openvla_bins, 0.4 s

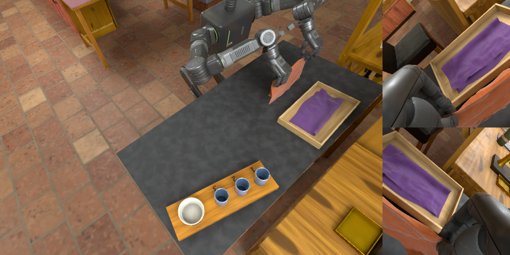R 408 -212 984, 10 57 82, 70 54 -47, 0, tips 13 34 123, 18 46 124, 3 45 124, -13 47 122, -28 49 109. L 576 -343 1054, 11 58 81, -59 -62 52, 0, tips 15 -30 124, 19 -44 123, 5 -43 124, -13 -47 122, -27 -49 109. Base. Camera 892, -10 -57 -81

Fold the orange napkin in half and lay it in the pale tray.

156 160 124 128 128 128 0 128 128 128 128 128 128 128 128 128 128 128 128 128 128 128 155 161 123 128 128 128 0 128 128 128 128 128 128 128 128 128 128 128 128 128 128 128 128 128 128
